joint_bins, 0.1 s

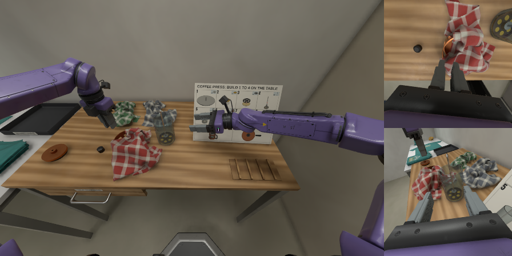R joints 123 44 49 108 33 -25 81, 538 -13 1030, 26 92 -29, 96 -28 -1, 66. L joints 145 49 37 90 91 103 -21, 523 344 1032, -1 0 -100, -20 -98 0, 16. Torso joints 684. Base. Head 0 45. Camera 131 0 1404, 71 0 -71, 0 -100 0

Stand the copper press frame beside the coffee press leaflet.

138 122 123 138 127 144 130 179 125 129 128 127 128 124 115 45 128 128 128 128 128 128
